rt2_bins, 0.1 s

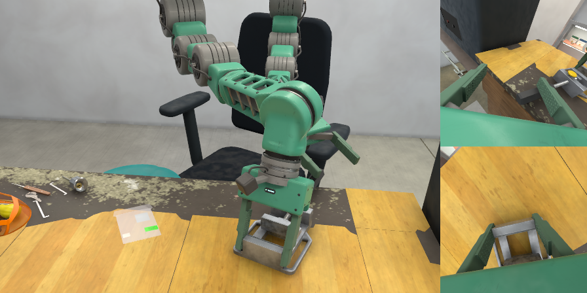R 658 -576 23, 11 -33 -94, -95 -31 0, 72. L 590 -274 53, 93 -18 -32, -19 -98 -1, 104. Base. Camera 1013 -985 496, -67 59 -45, 66 75 0

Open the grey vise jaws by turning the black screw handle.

0 128 128 128 128 128 128 103 128 128 128 128 128 128 0 128 128 128
